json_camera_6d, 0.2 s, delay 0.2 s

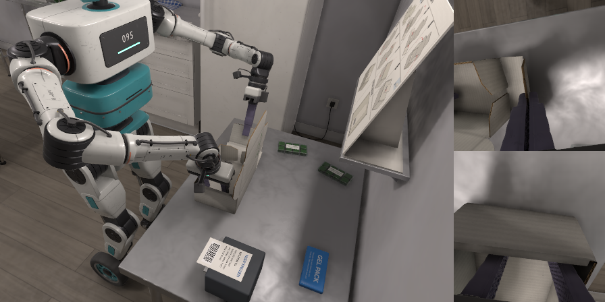R -34 124 979, 9 52 85, -92 -28 26, 56. L 72 -69 1119, -20 94 27, 30 -20 93, 2. Base. Camera 741, 5 -77 -64
{"right": {"position": [-0.034, 0.124, 0.979], "rotation": [-0.374, 0.810, -0.451, -0.923, -0.280, 0.263], "gripper": 0.056}, "left": {"position": [0.072, -0.069, 1.119], "rotation": [-0.932, -0.266, 0.247, 0.304, -0.202, 0.931], "gripper": 0.002}, "base": [0.000, 0.000, 0.000]}

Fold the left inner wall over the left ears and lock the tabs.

{"right": {"position": [-0.035, 0.133, 0.990], "rotation": [-0.373, 0.813, -0.447, -0.924, -0.281, 0.259], "gripper": 0.056}, "left": {"position": [0.046, -0.050, 1.039], "rotation": [-0.928, -0.278, 0.247, 0.372, -0.710, 0.598], "gripper": 0.000}, "base": [0.000, 0.000, 0.000]}
